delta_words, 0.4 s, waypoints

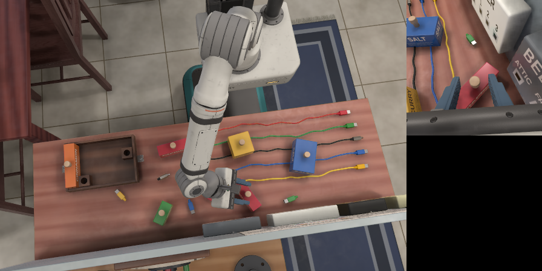R 129 1014 74, 72 69 -9, -12 0 -99, 45. Camera 1099, 0 97 24, 100 0 0

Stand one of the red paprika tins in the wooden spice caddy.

R right 8 down 16 tipaway 0 close 15
